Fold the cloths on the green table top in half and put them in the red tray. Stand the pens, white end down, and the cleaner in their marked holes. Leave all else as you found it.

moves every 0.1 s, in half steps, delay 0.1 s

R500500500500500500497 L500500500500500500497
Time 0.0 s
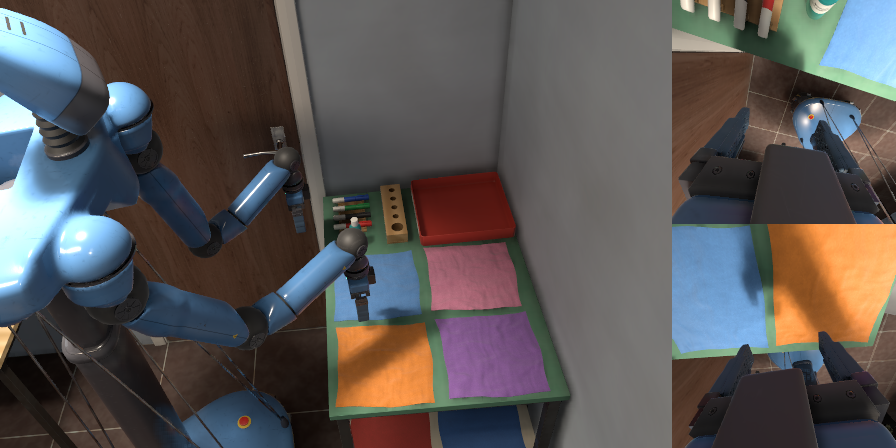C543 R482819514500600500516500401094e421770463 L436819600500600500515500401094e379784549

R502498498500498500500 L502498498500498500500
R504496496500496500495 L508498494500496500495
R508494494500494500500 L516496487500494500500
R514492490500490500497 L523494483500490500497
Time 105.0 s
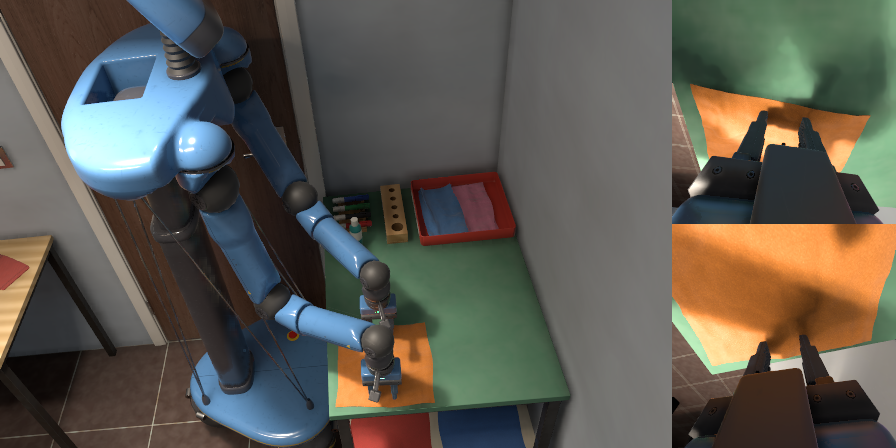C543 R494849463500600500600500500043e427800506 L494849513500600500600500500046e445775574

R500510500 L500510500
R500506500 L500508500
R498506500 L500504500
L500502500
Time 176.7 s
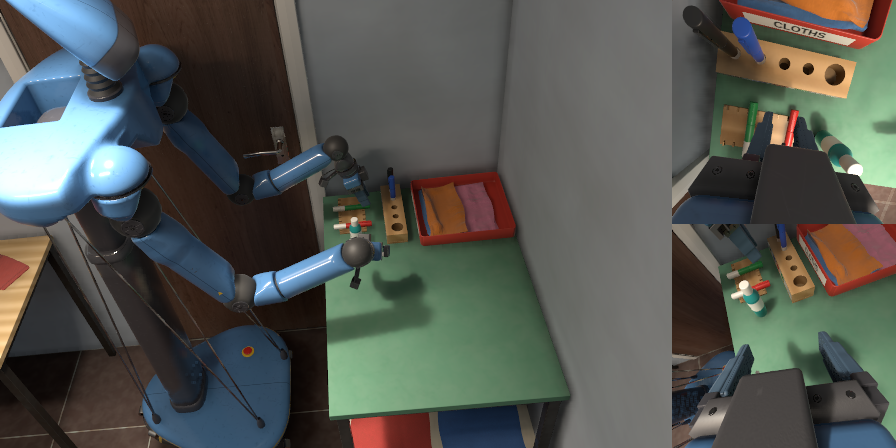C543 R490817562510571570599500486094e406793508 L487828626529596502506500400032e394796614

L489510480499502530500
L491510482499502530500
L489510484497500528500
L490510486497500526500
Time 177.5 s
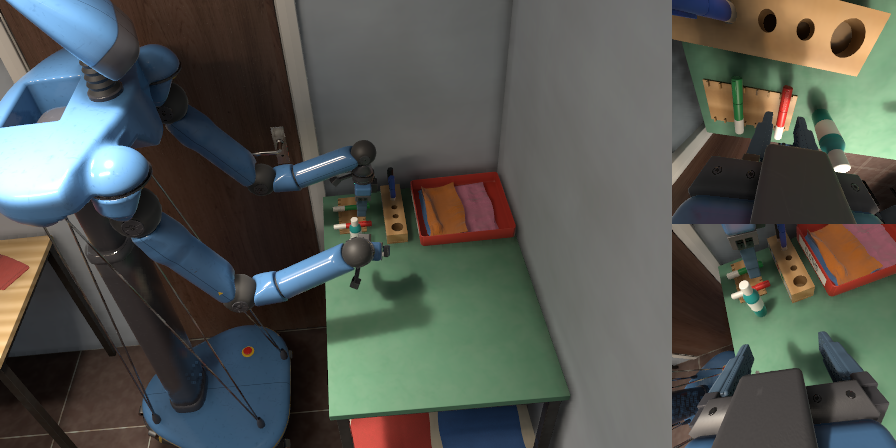C543 R490817562510571570599500486094e406793508 L483834620487599499505500400032e411788614

L494516500499500520500
L494518500499500520500
L494520500499500518500
L496520500501500516500
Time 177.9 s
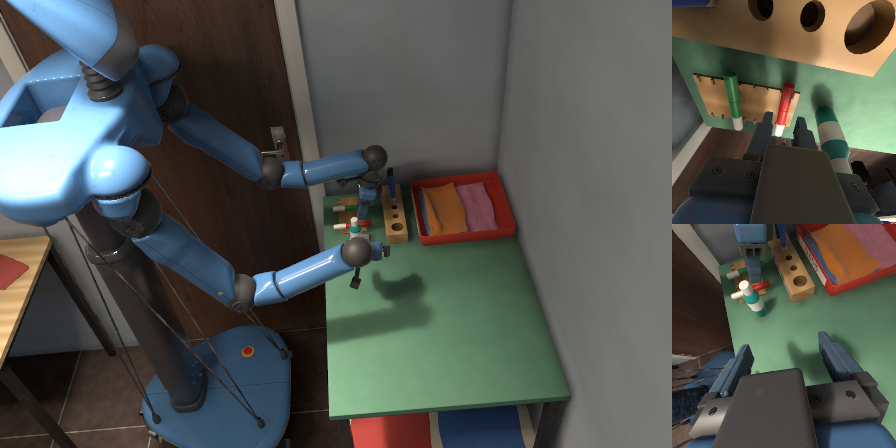C543 R490817562510571570599500486094e406793508 L482838620471596499504500400032e418783614

L496518500500500514500
L496516500498500510500
L496516500498500506500
L496516500500500504500
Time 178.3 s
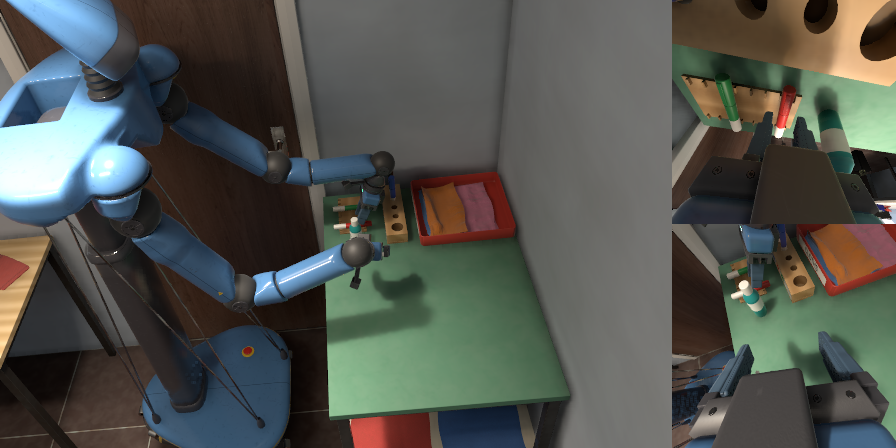C543 R490817562510571570599500486094e406793508 L481842620462593498504500400032e423778615

L496516500500500504500
L494516500500500504500
L496516500
L496516498500500502500
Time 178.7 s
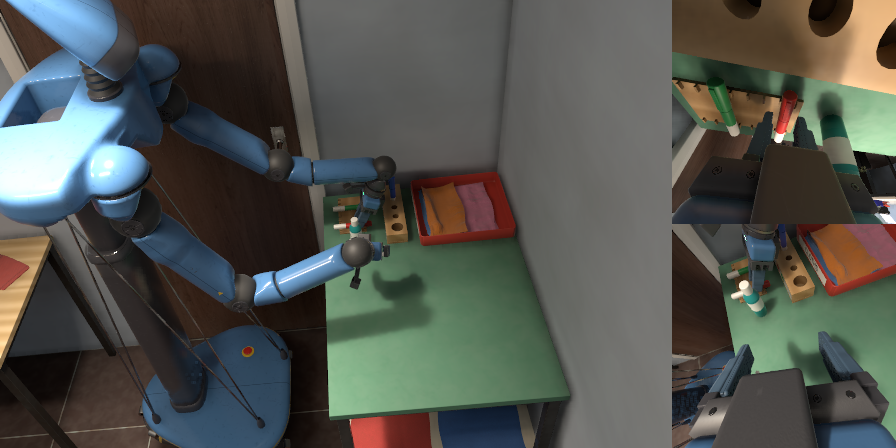C543 R490817562510571570599500486094e406793508 L480846620459591498504500400032e425776615

L496512498
L498510500500500502500
L498508500
L498504500
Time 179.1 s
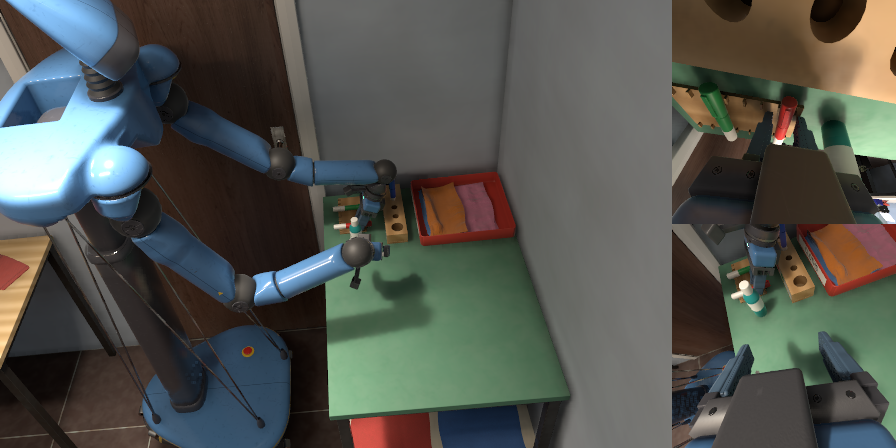C543 R490817562510571570599500486094e406793508 L479848620458591498504500400032e427775615

L498502500
L500500500500500500496
hold
hold
L498500500500500500496
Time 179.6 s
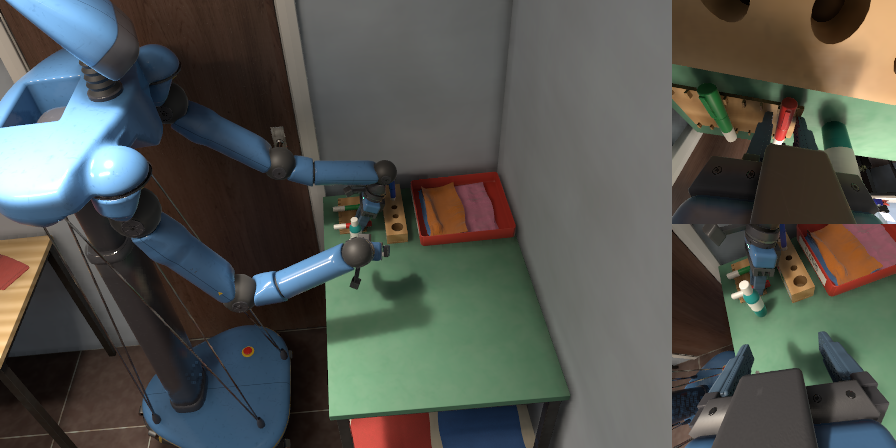C543 R489817562510571570599500486094e406793508 L479849619458591498504500400028e427774615

hold
L500500500500500500496
hold
L500500500500500500496
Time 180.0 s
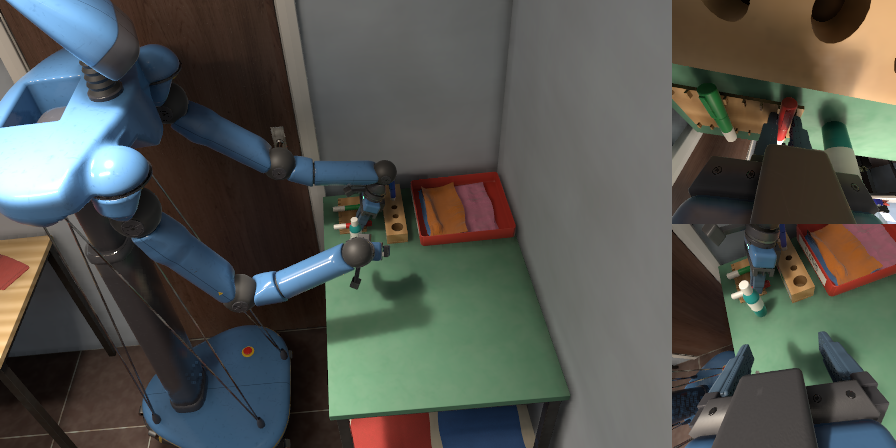C543 R490817562510571570599500486094e406793508 L479849619458591498504500400020e427775615

hold
L500500500500500500496
hold
L500500500500500500496
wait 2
L500496500500500498505
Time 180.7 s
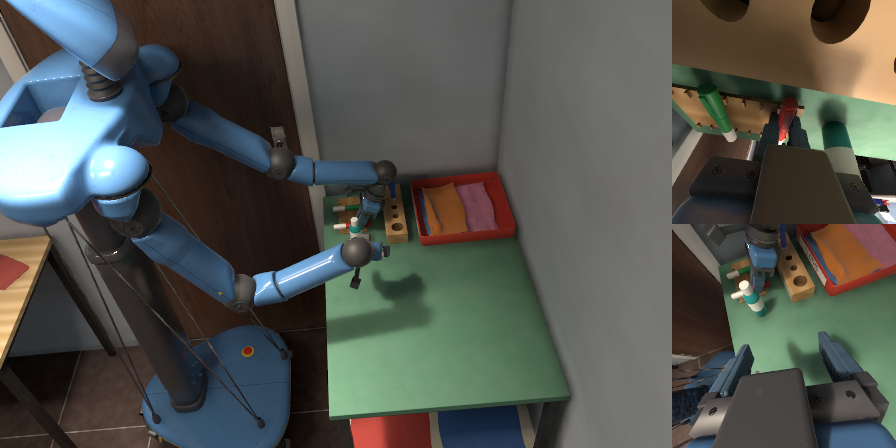C543 R489817562510571570599500486094e406793508 L479849619458591498504500400017e427774615

L498490500
L498484500500500496500
L498478500500500494500
L500474500500500492500
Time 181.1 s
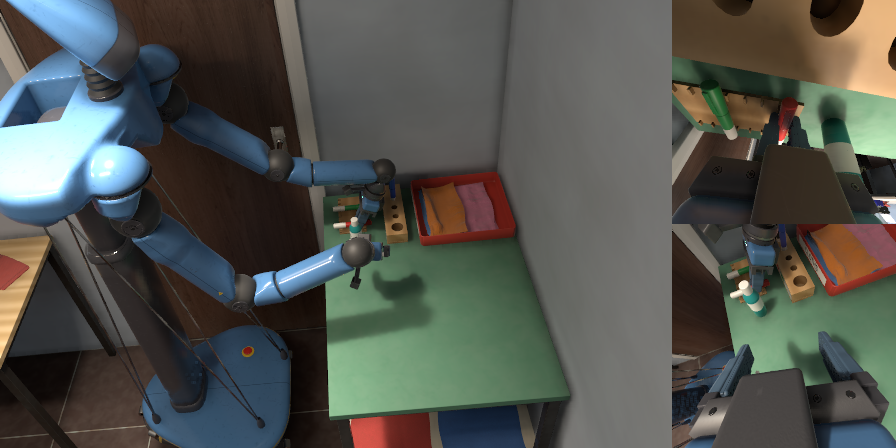C543 R490817562510571570599500486094e406793508 L479847619460591498504500400017e425777615

L500474500502500492500
L502474502502500490500
L502476502500500488500
L502476502499500484500
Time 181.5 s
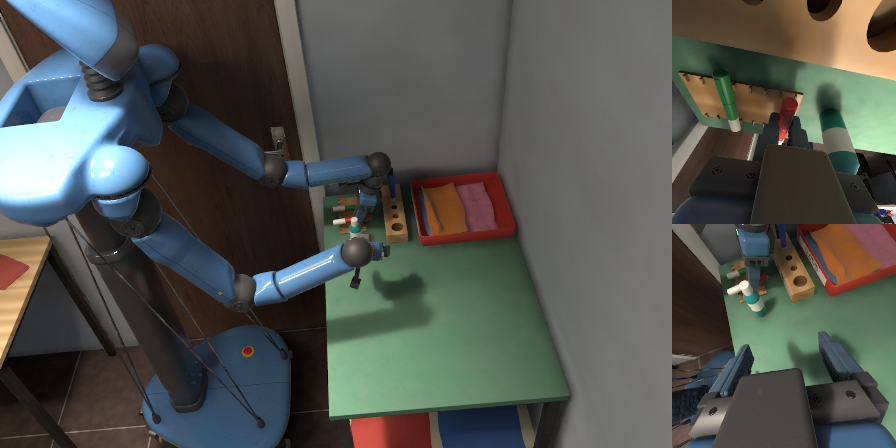C543 R490817562510571570599500486094e406793508 L479841620466594499504500400017e420781614

L504474502501500482500
L504474504501500478500
L504472504501500476500
L506472504501500474500
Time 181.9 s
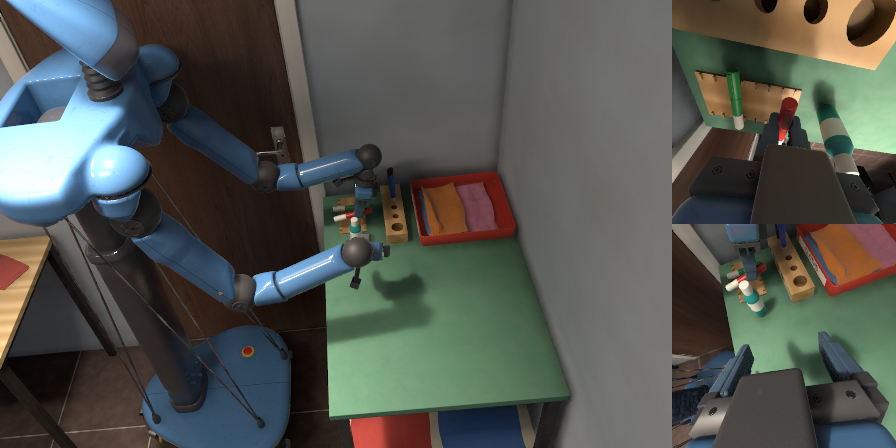C543 R490817562510571570599500486094e406793508 L480836620480598499504500400017e413787614

L506474504501500474500
L506474506501500472500
L508476506501500472500
L508478506501500474500
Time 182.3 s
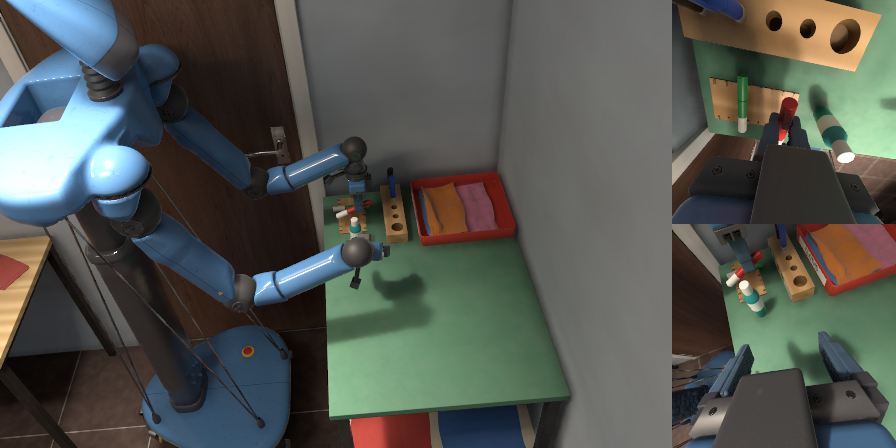C543 R490817562510571570599500486094e406793508 L482830621500600500504500400017e405792614

L506480506501500474500
L506480506501500474500
L508480508501500474500
L508482508503500474500
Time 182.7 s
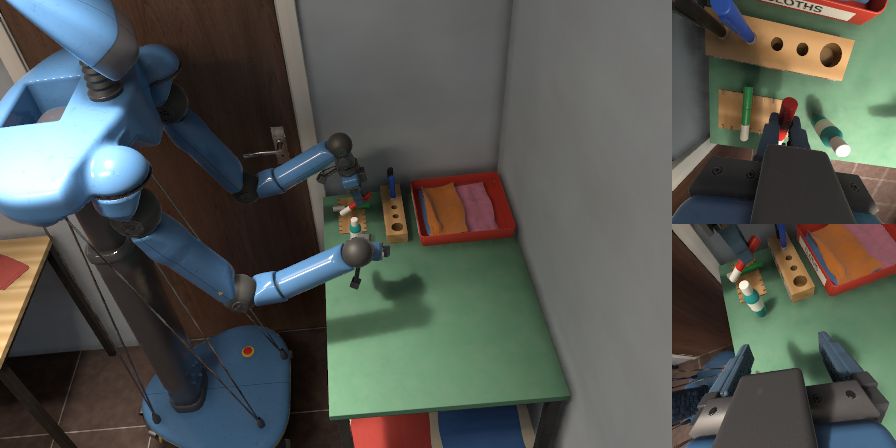C543 R490817562510571570599500486094e406793508 L483825623520598500504500400017e397795614

L508482510503500472500
L510480510501500472500
L512482510501500472500
L514484512501500472500
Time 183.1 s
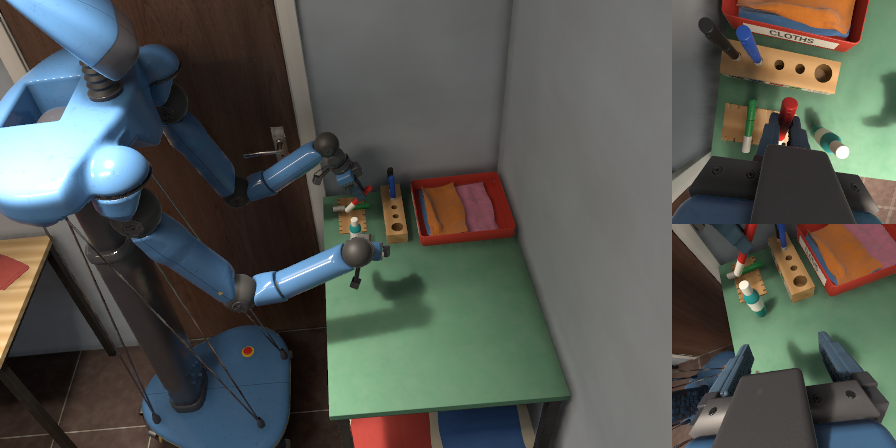C543 R490817562510571570599500486094e406793508 L486821625540592502504500400017e389798613

L514484512501500472500
L514484510501500474500
L514486508501500476500
L514490508501500476500
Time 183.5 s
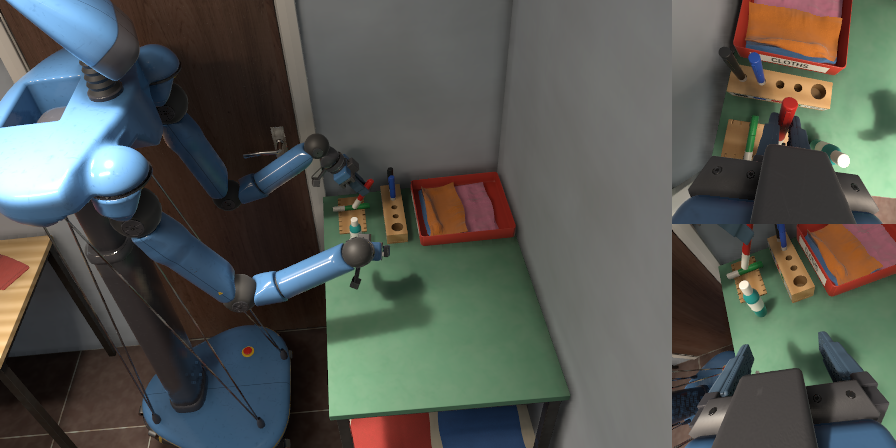C543 R490817562510571570599500486094e406793508 L489818627558581502504500400017e382800613

L514492508501500476500
L514494506501500478500
L516496505501500480500
L516500505501500480500
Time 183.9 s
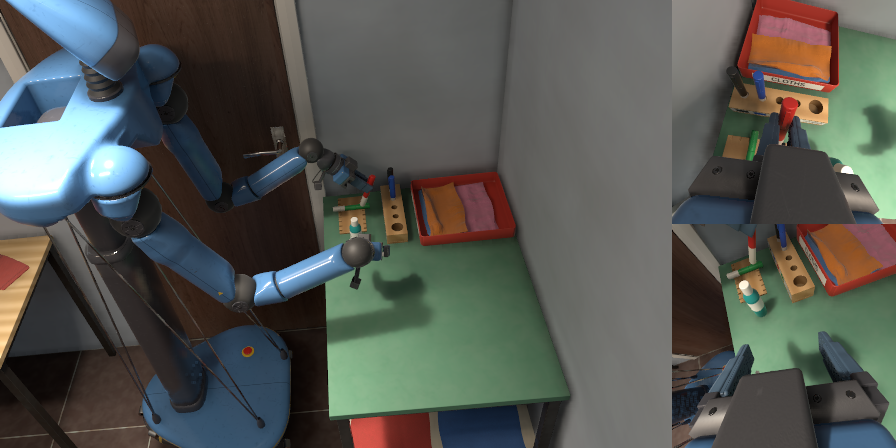C543 R489817562510571570599500486094e406793508 L492816628571570503504500400017e376801612

L520498505501500480500
L520498505501500480500
L520500505501500480500
L522502505499500482500
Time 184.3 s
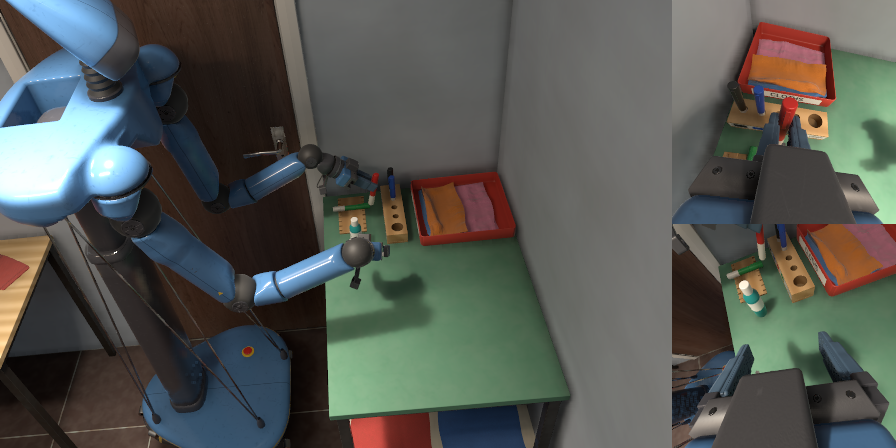C543 R490817562510571570599500486094e406793508 L496816629581559503504500400017e373802612

L522502503500500486500
L520500503502500488500
L518502503502500490500
L518504503500500494500
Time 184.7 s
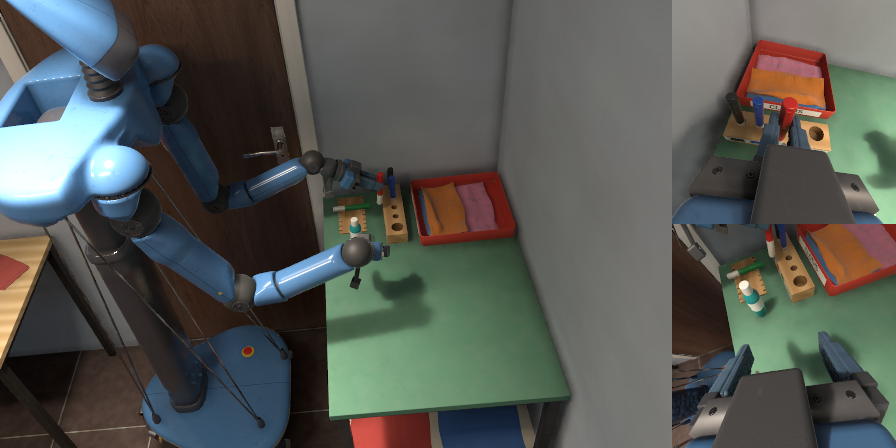C543 R490817562510571570599500486094e406793508 L501816630587549504504500400017e373802612

L518504501500500496500
L518508501500500496500
L518508501500500496500
L518508501500500496500
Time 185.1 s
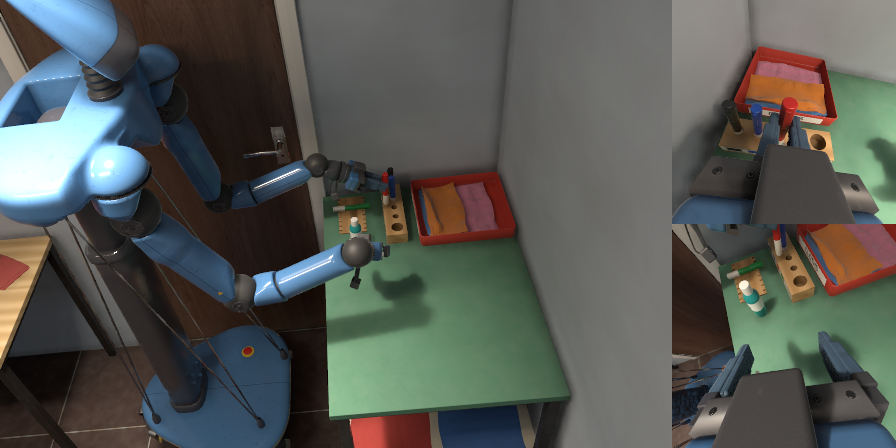C543 R489817562510571570599500486094e406793508 L505817631589545504504500400017e375801613

L518510499
L516510499500500498500
L514506500
L508504500500500498500
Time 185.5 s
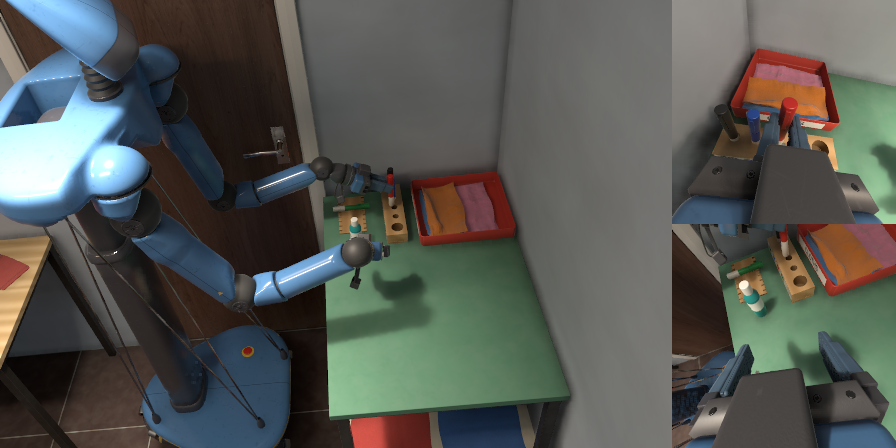C543 R490817562510571570599500486094e406793508 L509820631590543503504500400017e378801613

L504502500
L502502500
hold
hold
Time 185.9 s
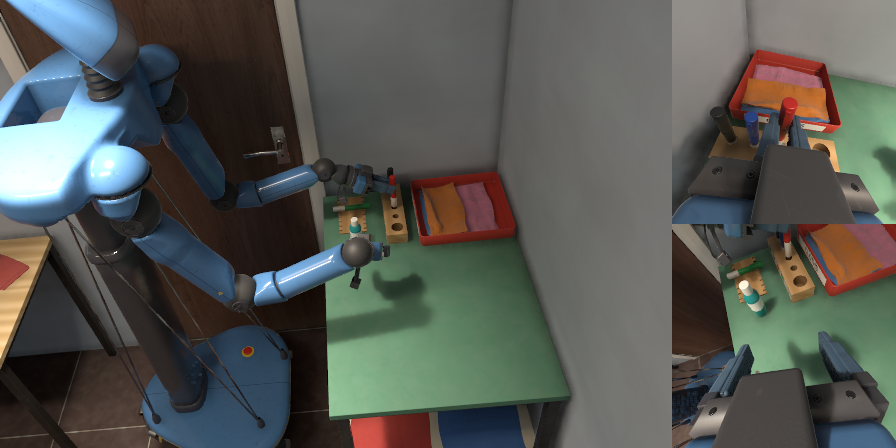C543 R490817562510571570599500486094e406793508 L511820631591542503504500400017e379801613

L498502502
hold
L500504500
L500504500
L500504500
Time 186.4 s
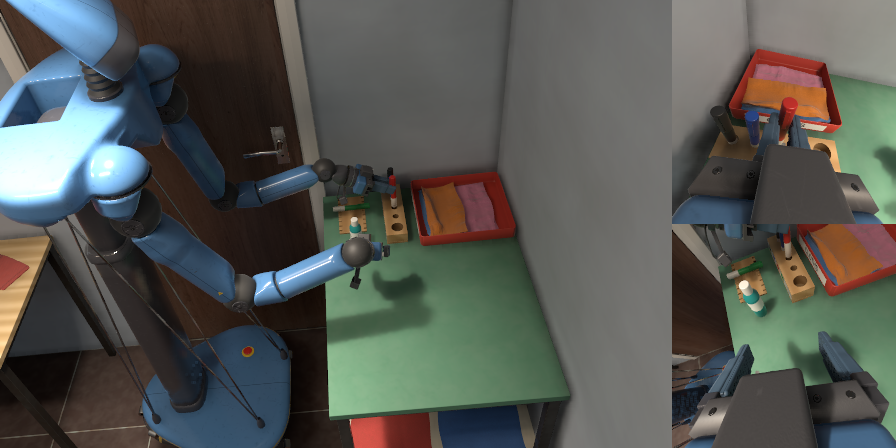C543 R490817562510571570599500486094e406793508 L511821631590543503504500400017e379801613

L500506500
L500508500
L500508500
L498510500
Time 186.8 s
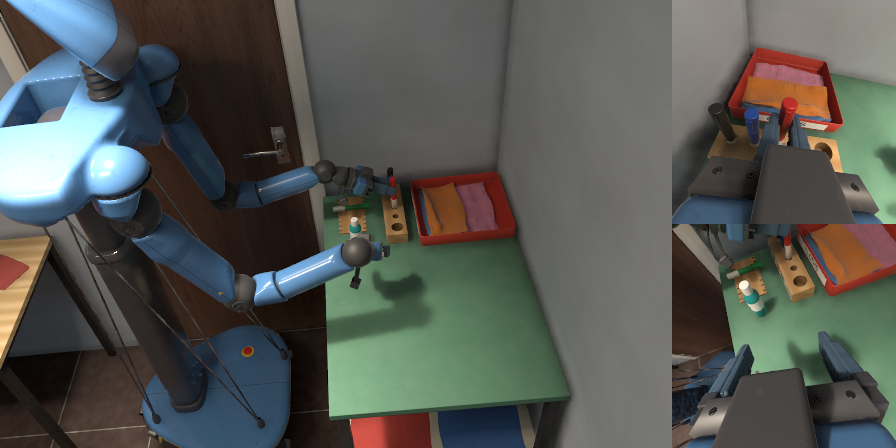C543 R490817562510571570599500486094e406793508 L511823631591542504504500400017e379801613

L498510500
L500512500
L500512500
L500514500
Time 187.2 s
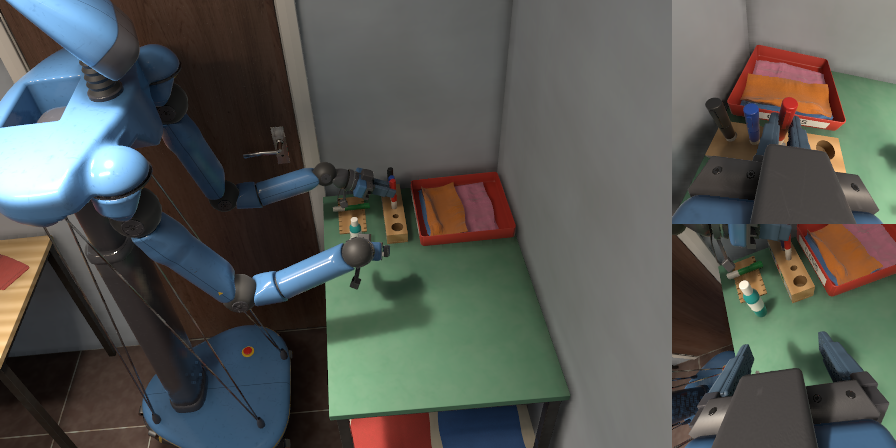C543 R489817562510571570599500486094e406793508 L511825631591542503504500400017e379801613

L500516500
L500514500
L498512500
L498510500
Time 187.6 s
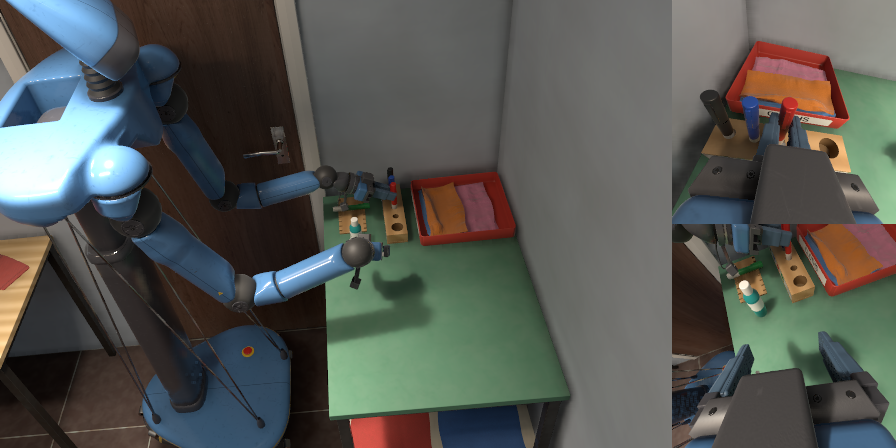C543 R490817562510571570599500486094e406793508 L511828631590542503504500400017e379801613

L500506500
hold
hold
hold
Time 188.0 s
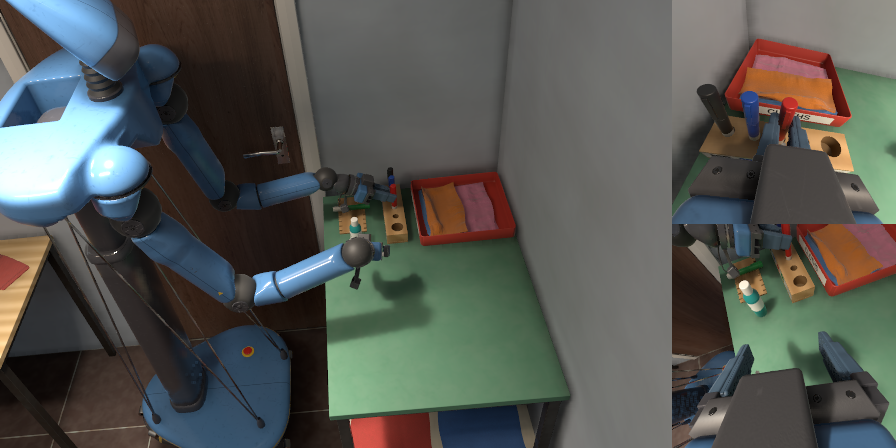C543 R490817562510571570599500486094e406793508 L511830631590542503504500400017e379801613

L500500500500500500515
hold
hold
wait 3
L496498498
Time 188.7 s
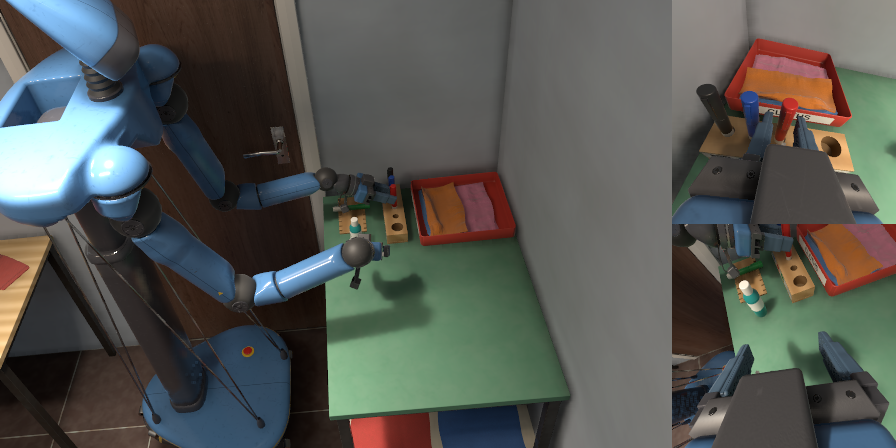C543 R490817562510571570599500486094e406793508 L511830631590542503504500400032e380801613

L492496498
L486494498
L480488499
L476486499
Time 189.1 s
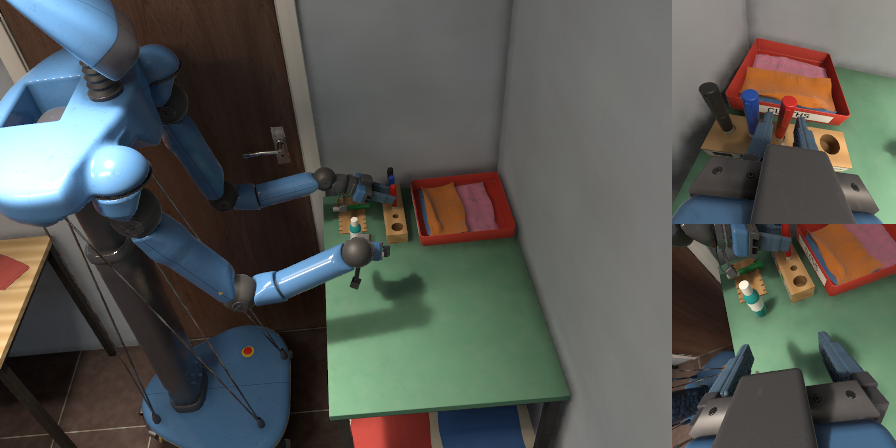C543 R490817562510571570599500486094e406793508 L509829631590543503504500400032e378801613

L472486499
L472488499
L476488499
L484492499
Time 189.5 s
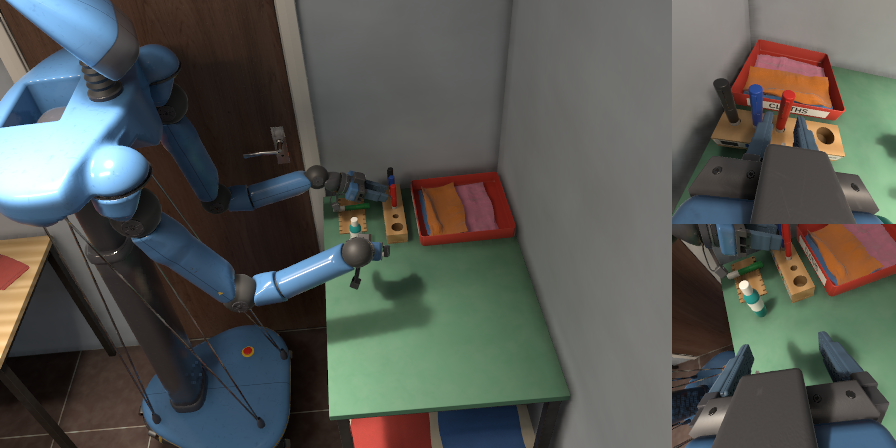C543 R489817562510571570599500486094e406793508 L503827631590542504504500400032e372802612

L492496500
hold
hold
hold
L494498500500500502500
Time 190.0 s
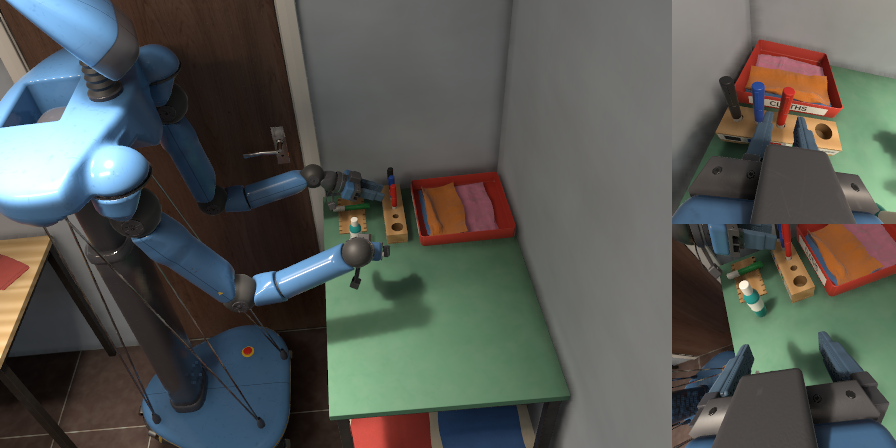C543 R490817562510571570599500486094e406793508 L501825631590542503504500400032e370802612

L486498502500500508500
L480498505500500514500
L480498507499500520500
L482500507499500524500
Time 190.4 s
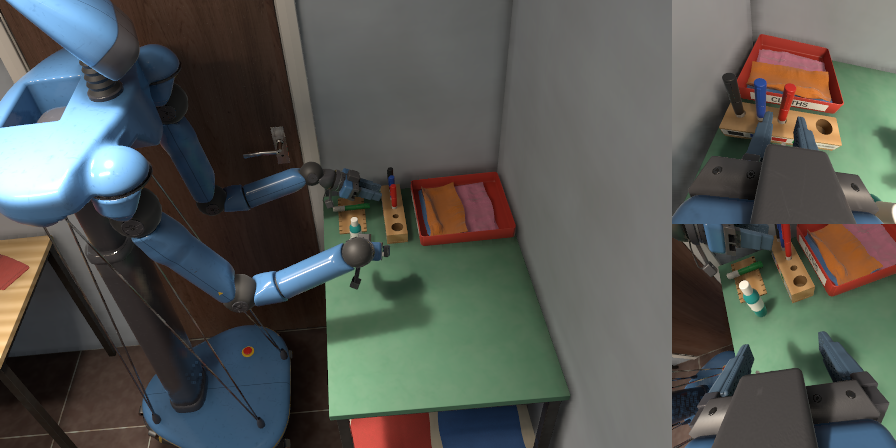C543 R489817562510571570599500486094e406793508 L499825631588547504504500400032e369802611

L484502509499500528500
L482504509499500532500
L480504511499500534500
L480502511497500536500
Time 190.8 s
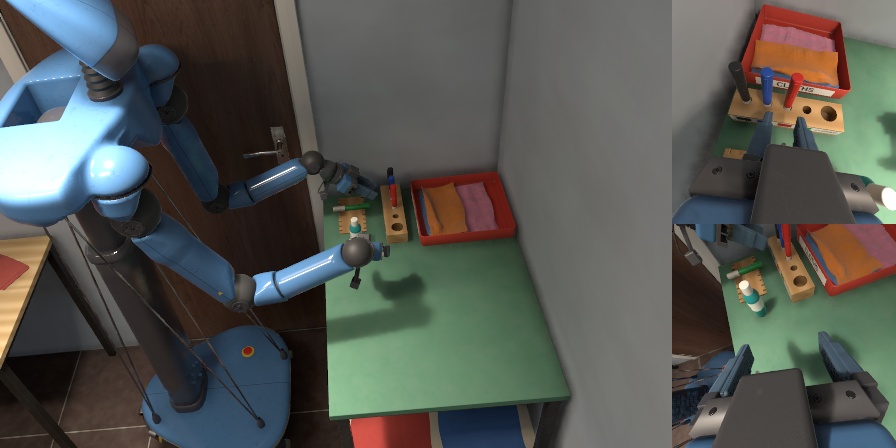C543 R489817562510571570599500486094e406793508 L495826633576565503504500400032e374802613

L482502511497500536500
L484504509499500534500
L486504508499500532500
L486504508499500530500
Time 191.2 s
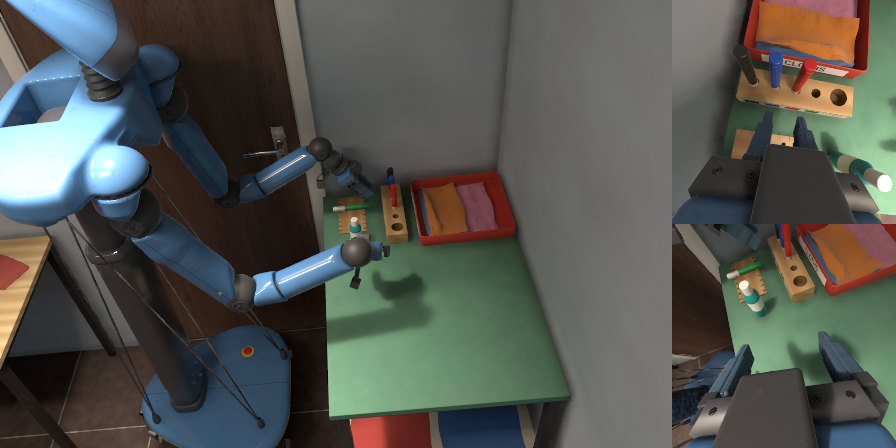C543 R489817562510571570599500486094e406793508 L491826635557582502504500400032e383800615

L486504508499500530500
L486506508499500530500
L486508510499500530500
L486510510497500530500
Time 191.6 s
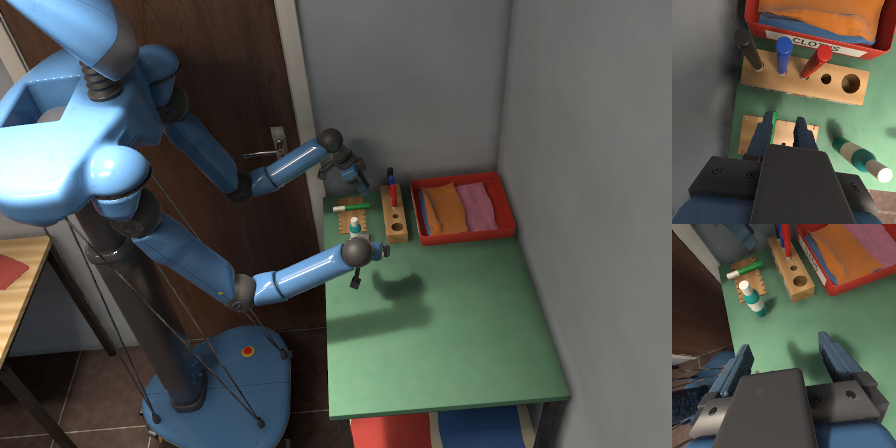C543 R489817562510571570599500486094e406793508 L488828637537593502504500400032e392797618

L488508510497500530500
L488510510499500530500
L488510510499500530500
L488510508499500528500
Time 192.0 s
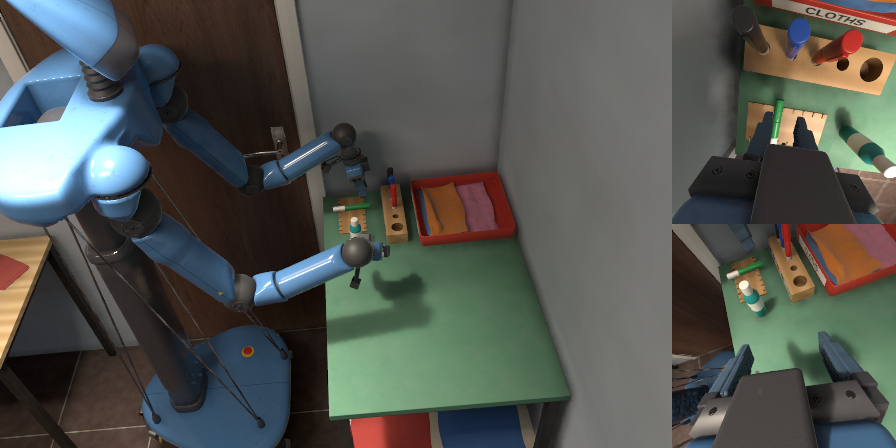C543 R490817562510571570599500486094e406793508 L485830640514599500504500400032e402792620

L488510506499500526500
L490512504499500526500
L492512502499500524500
L492512500501500522500
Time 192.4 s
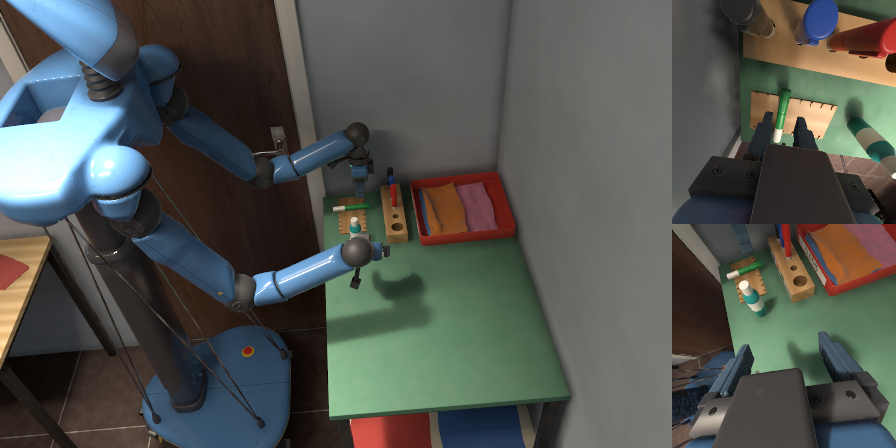C543 R489817562510571570599500486094e406793508 L483833641493600499504500400032e410787622

L492514500501500522500
L494516500499500520500
L494518500499500520500
L494520500499500518500
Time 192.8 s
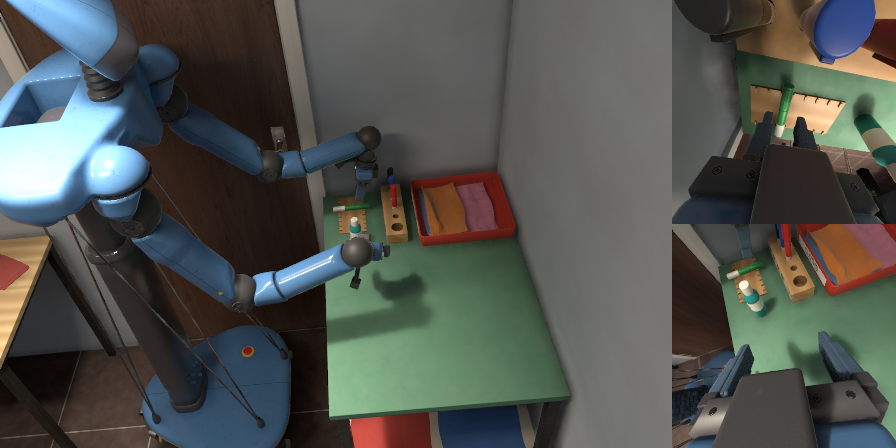C543 R490817562510571570599500486094e406793508 L481836641477597499504500400032e417782623

L496520498499500516500
L496518498500500514500
L496516500500500510500
L496516500500500506500
